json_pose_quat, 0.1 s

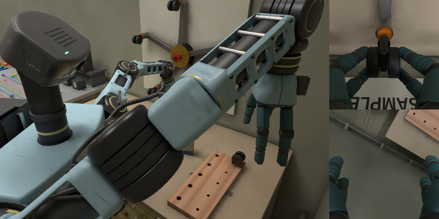R 474 35 459, 0 0 -100, 0 100 0, 112, tips 19 -66 131, 19 66 131, -19 66 131, -19 -66 131. L 202 842 145, 16 25 -95, -86 51 -1, 36, tips 19 25 130, 19 -27 131, -19 -27 131, -19 25 131. Base. Camera 343 -362 715, -13 88 -46, 99 15 -1
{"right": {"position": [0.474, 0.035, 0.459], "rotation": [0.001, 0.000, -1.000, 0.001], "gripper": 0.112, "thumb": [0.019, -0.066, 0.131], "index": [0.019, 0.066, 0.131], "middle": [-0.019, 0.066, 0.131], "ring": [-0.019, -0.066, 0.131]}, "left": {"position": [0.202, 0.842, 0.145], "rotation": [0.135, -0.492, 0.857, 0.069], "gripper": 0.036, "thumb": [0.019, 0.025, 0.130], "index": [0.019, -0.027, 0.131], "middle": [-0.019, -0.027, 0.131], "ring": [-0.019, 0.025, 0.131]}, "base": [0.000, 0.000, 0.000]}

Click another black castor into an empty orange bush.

{"left": {"position": [0.203, 0.841, 0.142], "gripper": 0.021, "thumb": [0.019, -0.005, 0.117], "index": [0.019, 0.019, 0.104], "middle": [-0.019, 0.019, 0.104], "ring": [-0.019, -0.018, 0.105]}}
